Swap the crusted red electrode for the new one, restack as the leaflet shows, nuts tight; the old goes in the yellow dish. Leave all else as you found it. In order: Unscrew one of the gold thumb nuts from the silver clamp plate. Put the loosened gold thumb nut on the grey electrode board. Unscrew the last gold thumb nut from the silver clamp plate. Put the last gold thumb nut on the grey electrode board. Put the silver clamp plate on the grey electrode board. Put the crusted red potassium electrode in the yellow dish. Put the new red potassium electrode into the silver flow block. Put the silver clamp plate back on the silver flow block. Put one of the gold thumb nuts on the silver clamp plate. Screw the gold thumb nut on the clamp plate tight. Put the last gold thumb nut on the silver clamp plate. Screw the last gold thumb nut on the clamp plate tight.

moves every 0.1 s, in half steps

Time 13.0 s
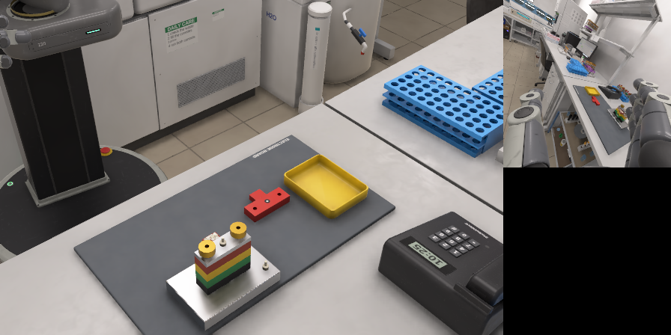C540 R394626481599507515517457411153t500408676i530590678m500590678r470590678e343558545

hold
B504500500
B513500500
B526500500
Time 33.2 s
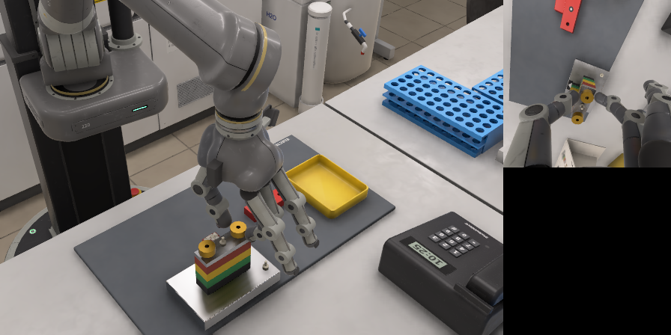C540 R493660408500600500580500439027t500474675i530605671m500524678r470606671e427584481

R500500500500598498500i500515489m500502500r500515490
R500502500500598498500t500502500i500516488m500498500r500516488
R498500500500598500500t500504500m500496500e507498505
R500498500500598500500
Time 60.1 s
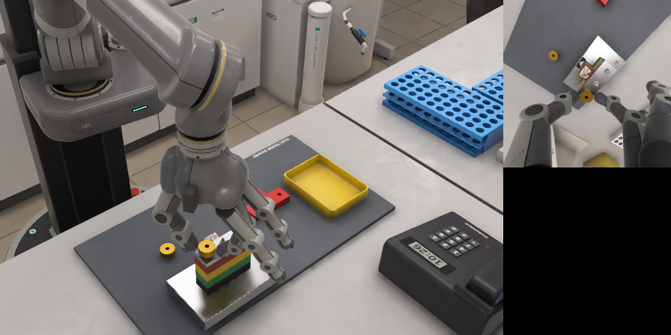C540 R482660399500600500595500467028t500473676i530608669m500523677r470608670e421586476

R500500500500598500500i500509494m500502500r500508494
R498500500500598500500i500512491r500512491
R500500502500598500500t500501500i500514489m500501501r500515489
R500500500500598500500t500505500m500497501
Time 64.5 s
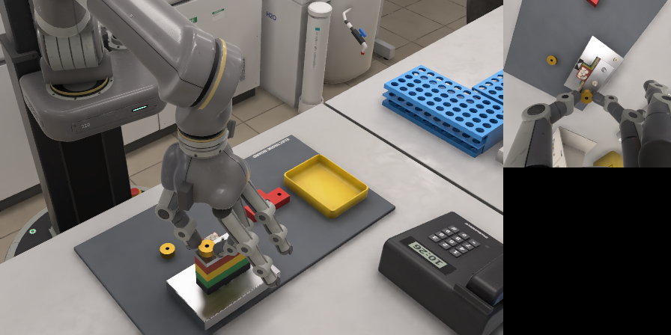C540 R482660399500600500597500475018t500477675i530603672m500519677r470606671e421586476

R500500498500418500500i500494503r500499501
R500500498500438500500i500494503r500499501
R500500498500466500500r500500499
hold
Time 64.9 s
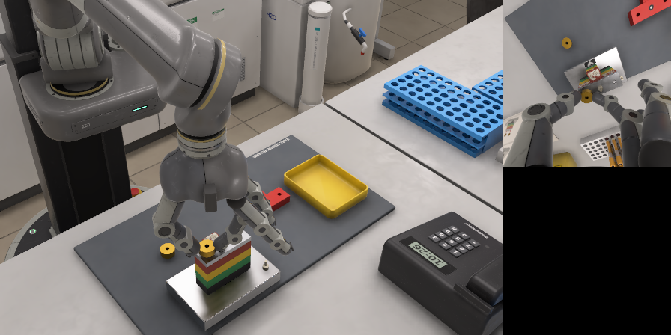C540 R482660399500600500598500522018t500478675i530596676m500519677r470606672e419587475

hold
R502500498500526500500t500509497m500486495r500504498e500502498
R502500498500554500500t500503499m500495499r500503498
R502500498500578500500t500499500i500501500m500501500r500502499
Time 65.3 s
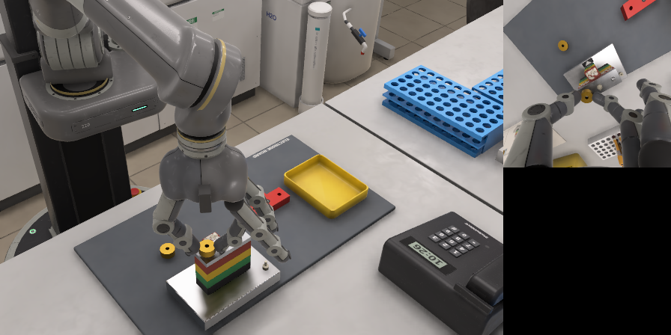C540 R482660399500600500600500504019t500477675i530595676m500519678r470605672e420587475

R502500498500594500500t500498500m500502500
R500500498500600500500t500497500m500503500r500499501
R500500502500598500500t500497500m500503500r500499500
R500498502500598500500t500497500i500501499m500503500r500501499
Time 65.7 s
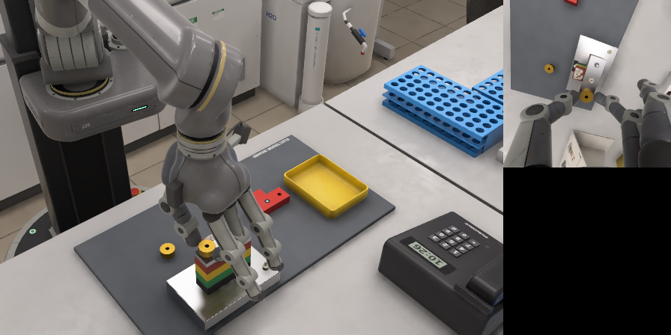C540 R482660399500600500577500436025t500474676i530596676m500522678r470604673e423586477

R500500500500598500500t500498500i500510494m500503500r500509494e509498505
R500500500500598500500t500505500i500528481m500496500r500524482
R500500500500600500500t500505500i500526482r500522483
R502500500500594500500
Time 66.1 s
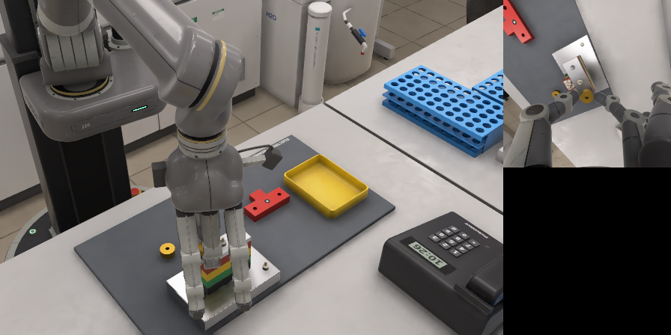C540 R482660399500600500511500401023t500475676i530618662m500522678r470618663e425585479

R500500500500578500500i500506495
R500500500500548500500t500506498i500498502m500490497r500502498
R500498500498496500500t500511496i500493506m500483493r500498501
R500500500500448500500t500513495m500480491r500495504
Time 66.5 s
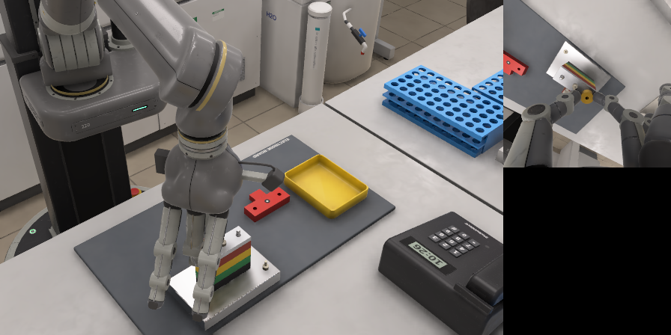C540 R482660399500600500479500402019t500477676i530621660m500519678r470618663e427585480

R500498500500420500500t500513495i500492506m500480492r500494504
R500498500500406500500i500492506r500496503e481504490
R500498500500400500500i500492505r500497502
R500498500500400500500i500492505
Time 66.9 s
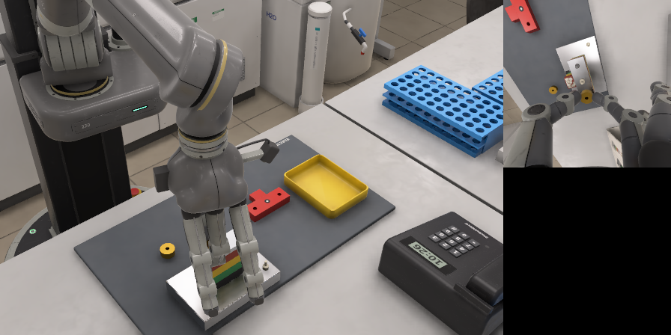C540 R482660399500600500545500411018t500477675i530612667m500519677r470608670e424586478

R500498500500402500500i500492505
R500498500500402500500i500492505r500502499
R500498498500402500500i500492505
R500498498500402500500i500492504m500482493
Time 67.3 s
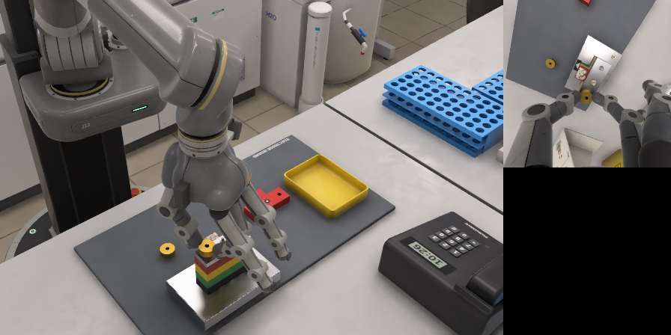C540 R482660399500600500594500466018t500477675i530602673m500518677r470607671e421586476

R500498498500408500500t500507498i500498501m500490497r500499500
R500498498500422500500t500501500i500504498m500499500r500498501
R500498498500458500500t500499500i500506497m500501500r500499501
R500500500500512500500t500497500m500502500
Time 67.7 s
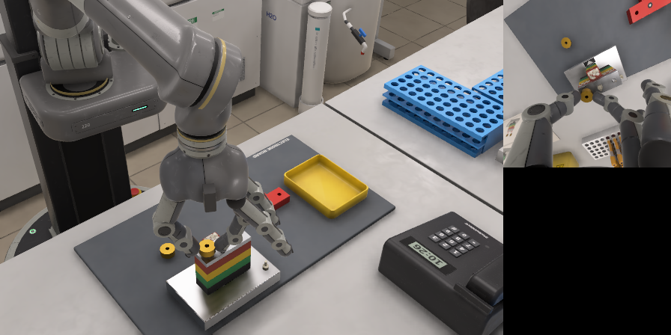C540 R482660399500600500598500520021t500477676i530602673m500520678r470606671e420587475

R500500500500558500500t500496500m500503499r500499501e502500500
R500500502500586500500t500496500m500503499r500499500
R500502500500596500500
R500500502500598500500i500507496m500503500r500506496
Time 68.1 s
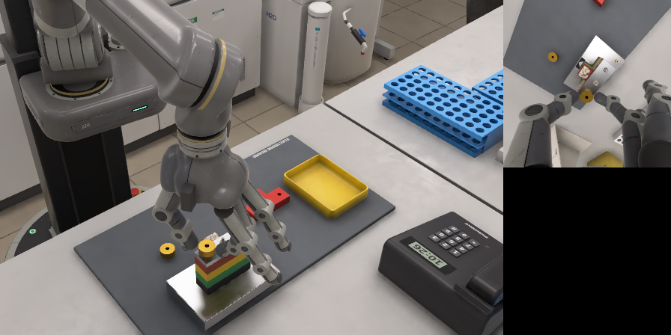C540 R482660399500600500593500464028t500473676i530604672m500523677r470603674e421586476

R500498500500598500500i500514491m500503501r500516489
R500498500500598500500i500514490r500514490
R502500500500598500500t500502500i500514489m500499500r500516487
R500500500500598500500t500505500i500509492m500495500
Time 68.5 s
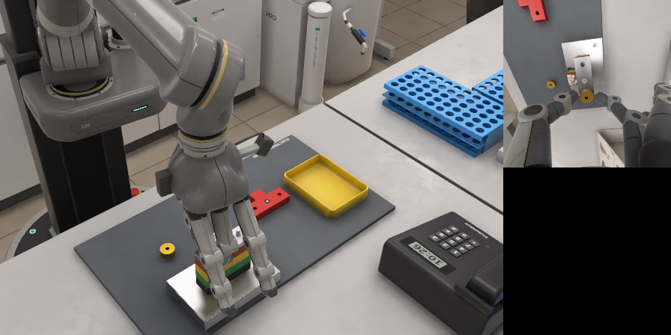C540 R482660399499600500543500410030t500472676i530619662m500526678r470615665e424586478

R498500500500598498500e505496506
R500500500500588498500t500505500m500495500
R500500500500574500500t500502499m500497499r500503497
R500500500500532500500t500506498i500502499m500490497r500500499
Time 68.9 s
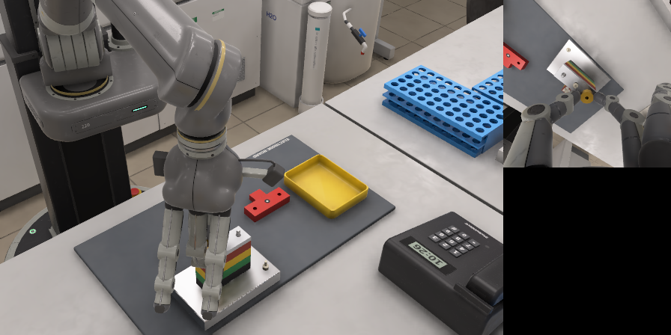C540 R482660399500600500477500403022t500476676i530620661m500521678r470622659e426585480

R500500500500476500500t500511496i500498502m500483493r500496503
R498498500500436500500t500512496i500494505m500480492r500493505
R500498500500412500500t500513495i500492506m500480492r500494505
R498498500500402500500i500491506r500496503
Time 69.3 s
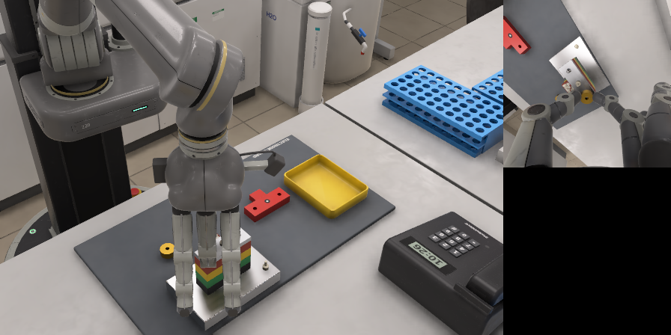C540 R483660399500600500516500401019t500477675i530616665m500520677r470611668e425585479

R498498500500402500500i500494505r500498501
R498498500500402500500i500492505
R498498498500402500500i500492505r500498501e483506488
R498498498500402500500r500495503
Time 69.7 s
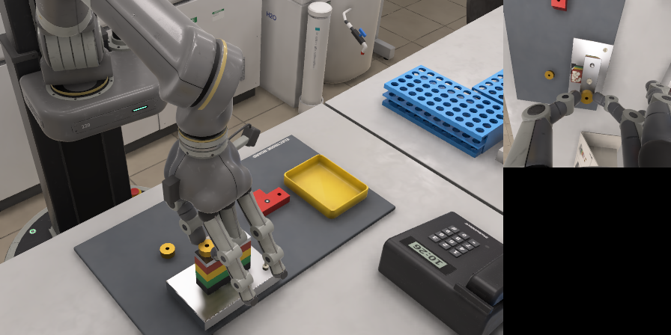C540 R482660399500600500573500432019t500477675i530607670m500519677r470608670e422586477

R500498498500402500500i500495503r500494503
R500498498500402500500t500511496m500484494r500496502
R500498498500412500500t500505499i500499500m500493498r500501499
R500498496500430500500t500499500i500502499m500501500r500505497
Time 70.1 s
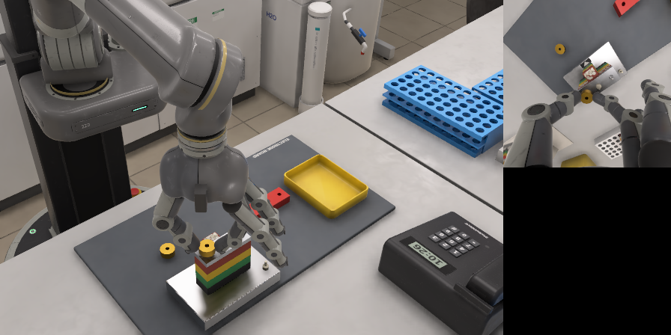C540 R482660399500600501600500507020t500477675i530601674m500520678r470603672e420587475

R500500496498480500500t500498500i500503498m500502500r500504498
R502500498498534500500t500497500m500503500
R502500500500572500500t500496500m500503500
R500500500500590500500
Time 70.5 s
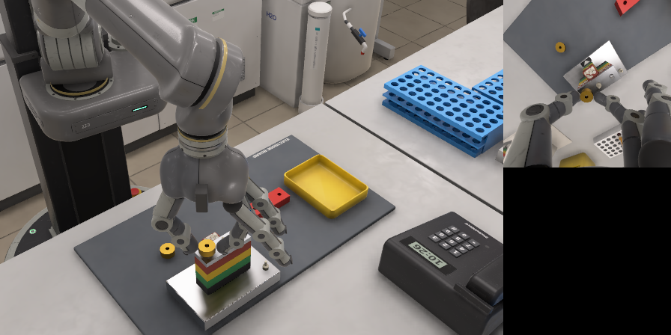C540 R482660399500600500600500493026t500474676i530604672m500523678r470608670e421587476

R500500500500598500500t500498500i500507496m500502500r500506496e505496506
R500498502500598498500i500514491m500502500r500511492
R498500500500598500500i500515489r500512491
R500500500500598500500t500499500i500511491r500510492
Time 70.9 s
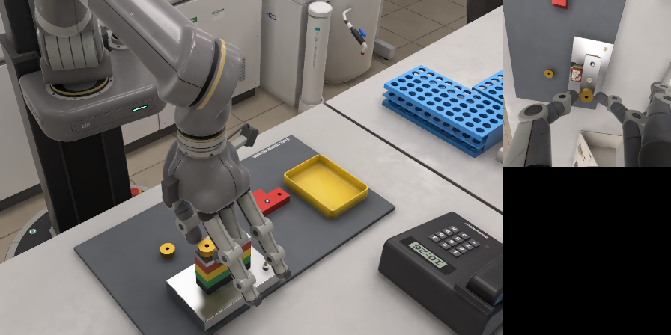C540 R482660398500600500568500426030t500472676i530616665m500526678r470617664e423586477

R502500502500598500500t500505500i500509492m500495500r500508493
R500500500500598500500
R500500500500596500500m500495500
R500500500500584500500t500501500m500498500
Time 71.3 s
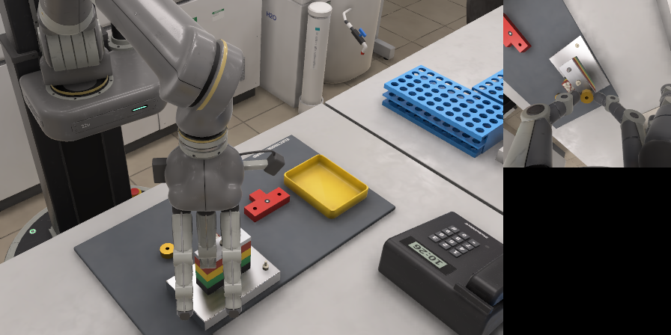C540 R482660399500600500499500400023t500476676i530624657m500522678r470624657e426585479

R500498500500562500500t500505498i500498502m500492497r500497502
R500498500500512500500t500509497i500493506m500484494r500493506
R500500500500460498500t500512496m500480492r500492506
R498500500500426498500t500511496i500492506r500492506e481502492
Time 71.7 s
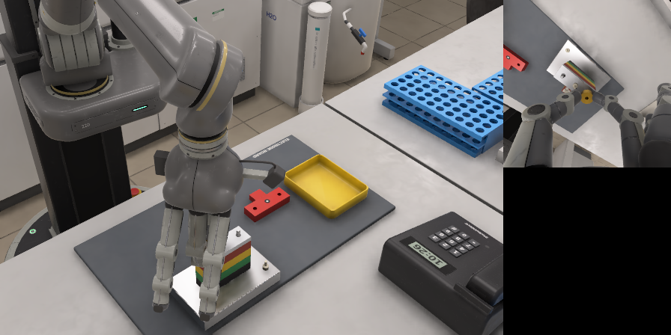C540 R482660399500600500487500401018t500478675i530619661m500519677r470619662e426585480

R500498500500408500500t500513496i500492506m500481493r500492506
R500498500500402500500i500492506r500492505
R500500500500402500500i500492505r500492505
R498500500500402500500t500512496i500492505r500492505
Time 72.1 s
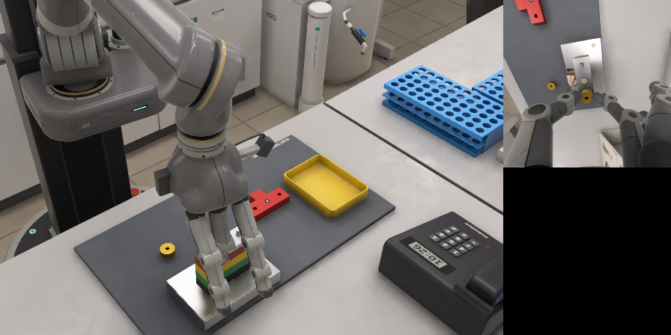C540 R482660399500600500556500417018t500478675i530610668m500519678r470609668e423586478

R500500500500402500500t500511496i500492505m500483493r500492505
R500500498500402500500t500510496i500492505m500486494r500492504
R500500498500402500500t500509497i500492504m500486495r500492504e485506489
R500500498500406500500m500487495r500493504
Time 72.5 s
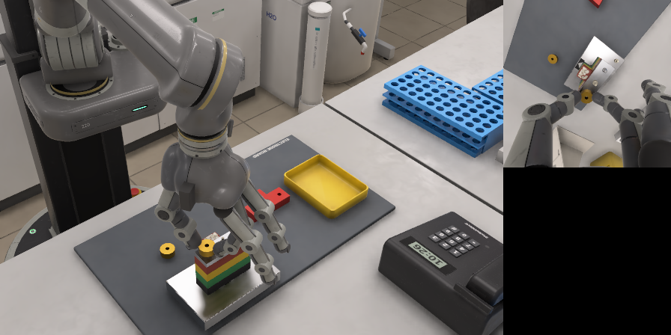C540 R482660399500600500598500478018t500477675i530600674m500518678r470599674e421587476

R500500498500422500500i500496502
R500500498500442500500i500496501
R500500498500470500500
hold
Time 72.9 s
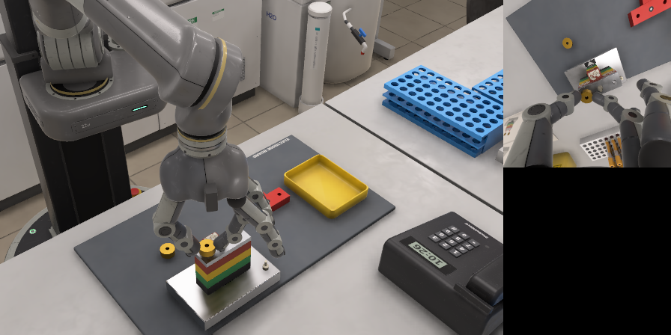C540 R482660399500600500597500523018t500478675i530594676m500519678r470595676e419587475

hold
R502500498500526500500t500509497m500488495
R502500498500554500500t500504499m500494498
R500500498498578500500t500499500m500501500
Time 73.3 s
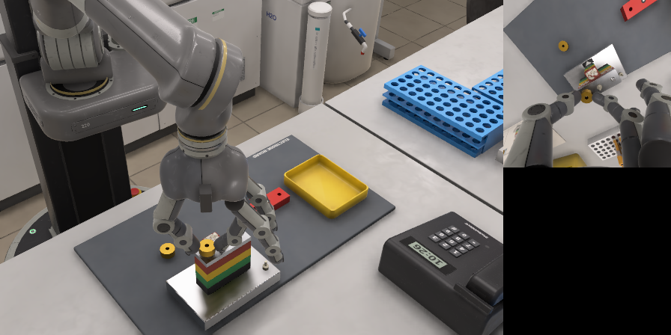C540 R482660399500600501600500504019t500477676i530594676m500519678r470595676e420587475

R500500498498594500500t500498500m500502500
R500500498500600500500t500497500m500503500e507498505
R502500500500600500500t500496500m500503500
R500500500500598500500t500496500i500511495m500505500r500511494
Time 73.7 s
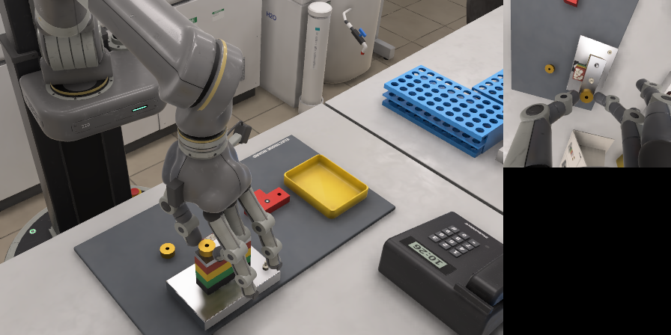C540 R482660398499600500577501436025t500474676i530594676m500522678r470595676e422586477

R500498502500598498500i500520490r500517491
R500500500500598500500t500505500i500529482m500495500r500528481
R500500500500598500500t500505500m500495500
R502500500500594500500t500505500m500495500
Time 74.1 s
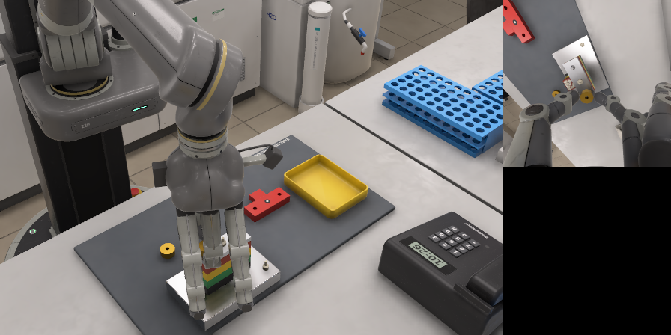C540 R482660399500600500512500401024t500475676i530621660m500522678r470620661e425585479

R498498500500578500500t500502499m500498499
R498500500500550500500t500506498i500500499m500490497r500498502
R500500500500496500500t500511496i500496503m500483493r500493506
R500500500498448500500t500513495i500492506m500480492e487502493
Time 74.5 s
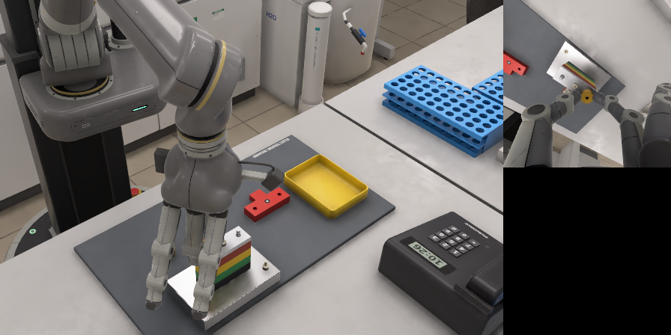C540 R482660399500600501479500402019t500478675i530619662m500520678r470622659e427585480

R500500500500418500500i500493505r500492506
R500498500500406500500t500512496i500496503m500481493r500492506
R500498500500402500500i500499501r500492506
R500498500500402500500r500492505
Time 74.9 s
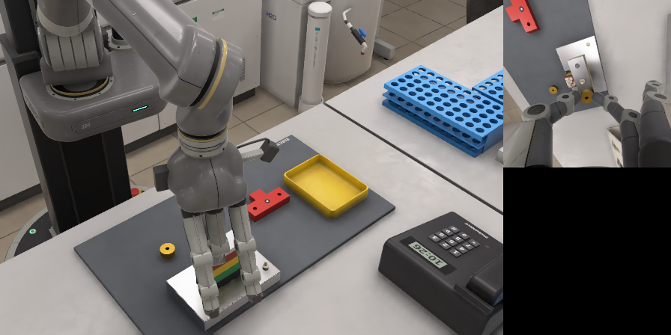C540 R482660399500600500545500411018t500478675i530608671m500519677r470612667e424585478

R500500500500402500500i500501499r500492505
R500500500500402500500r500492505
R500500500500400500500m500482493r500492505
R500500500500402500500i500497502m500483493r500493504e485506487
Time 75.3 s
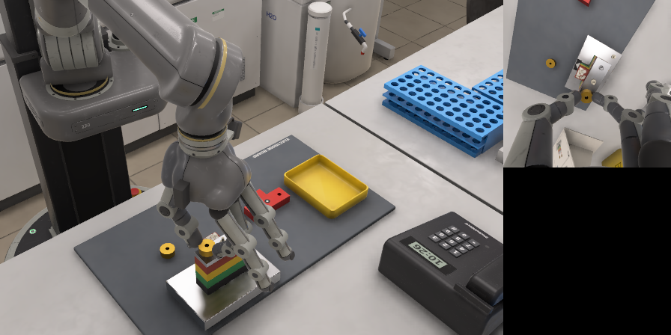C540 R482660399500600500594500466018t500478675i530608670m500518677r470603673e421586476

R500500498500408500500t500506498i500498501m500490497r500498501
R500500498500422500500t500501500i500500501m500499500r500504498
R500500498500458500500t500499500m500501500r500505497
R500500500500512500500t500497500i500501499m500502500
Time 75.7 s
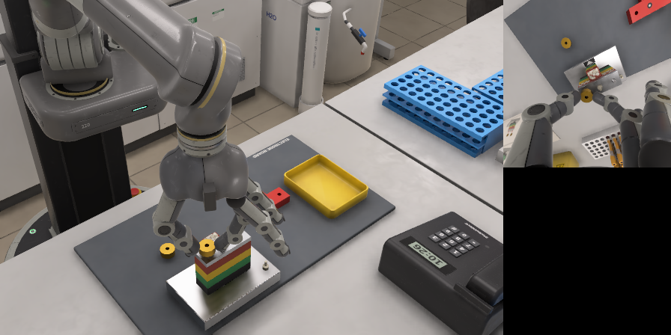C540 R482660399500600500598500520020t500477676i530608670m500520678r470603673e419587475

R500500500500558500500t500496500m500503500
R500500500500584500500t500496500i500503498m500503500
R500500500500596500500m500503500
R500500500500600500500t500499500i500509494m500503500r500507496
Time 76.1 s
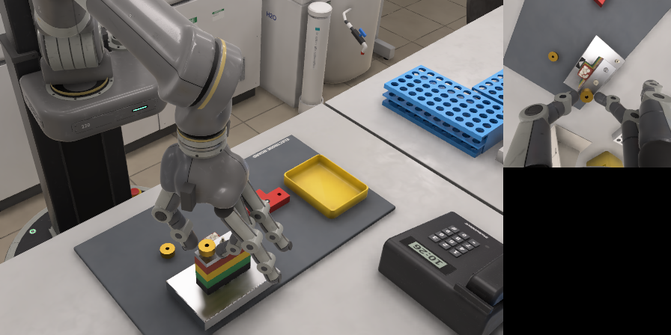C540 R482660398500600500596500473027t500473676i530605672m500523678r470604672e421586476

R500498502500600500500t500499500i500513491m500503500r500513491e509498505
R500500500500598500500i500510493r500515489
R500500500500598500500t500502500i500513489m500497500r500514489
R500500500500598500500t500505500i500509492m500495500
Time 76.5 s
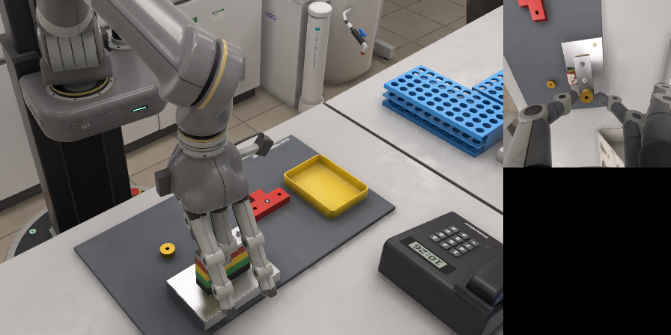C540 R482660399499600500542500409030t500472676i530618663m500525678r470620661e424586478

R500500500500598498500m500495500
R500500500500590498500t500505500m500496500
R500498500500574500500t500502500m500496499
R500498500500530500500t500506498i500502498m500490496r500496503
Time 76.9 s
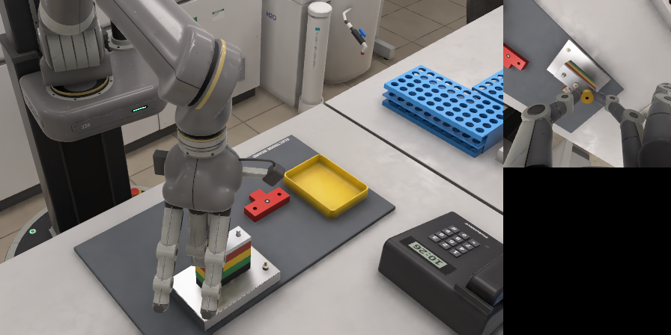C540 R482660399500600500477500403022t500476676i530621661m500522679r470624658e427585480

R500500500500476500500t500510496i500498502m500482493r500493506
R500500500500434500500t500512495i500494505m500479491r500492506
R500498500500412500500t500513495i500493506m500479492r500492506
R498498500500404500500i500492506r500492506e481502490
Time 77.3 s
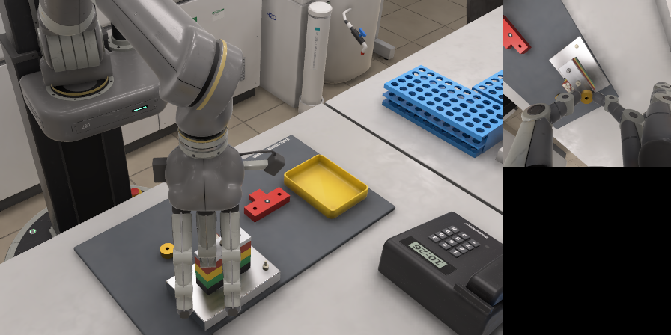C540 R483660399500600500516500401019t500477675i530615665m500520678r470616664e425585479

R498498500500402500500i500494504r500492505
R498498500500400500500i500495503r500492505
R500498500500402500500i500496503r500492505
R500498498500402500500i500495503r500492505
